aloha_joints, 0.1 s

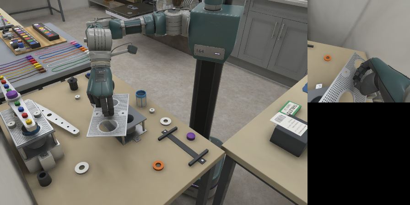R joints 84 58 -71 99 81 -69 13, 592 -195 991, 0 -1 -100, 88 48 0, 7, tips 17 38 122, 23 61 125, 7 60 124, -10 43 56, -22 42 51. Torso joints 623. Base. Camera 1062 175 1458, -73 -33 -60, -40 91 -1
[1.464, 1.004, -1.233, 1.734, 1.408, -1.197, 0.219, 0.08, 0.017, 0.038, 0.122, 0.023, 0.061, 0.125, 0.007, 0.060, 0.124, -0.010, 0.043, 0.056, -0.022, 0.042, 0.051, 0.623, 0.000, 0.000, 0.000]

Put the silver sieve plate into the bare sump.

[1.427, 1.104, -1.190, 1.787, 1.565, -1.195, -0.011, 0.00, 0.017, 0.051, 0.117, 0.022, 0.054, 0.122, 0.006, 0.052, 0.120, -0.011, 0.043, 0.056, -0.022, 0.042, 0.051, 0.623, 0.000, 0.000, 0.000]
